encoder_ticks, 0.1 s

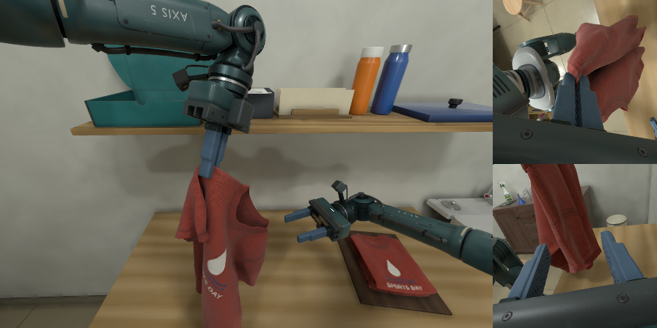R joints 69 45 -88 71 -11 79 -107, 470 -125 1072, -29 95 -7, 96 29 1, 57. L joints 138 5 -121 74 -29 111 111, 383 61 1293, -37 24 -90, 75 -49 -44, 3. Torso joints 487. Base. Head 0 28. Camera 120 0 1443, 88 0 -47, 0 -100 0
2832,2563,1043,2854,1924,2951,826,57,3616,2108,666,2885,1720,3305,3306,3,487,0,0,2048,2049,2367

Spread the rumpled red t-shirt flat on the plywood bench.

2823,2614,1030,2985,1952,2830,817,57,3616,2108,666,2885,1720,3306,3306,6,487,0,0,2048,2049,2368
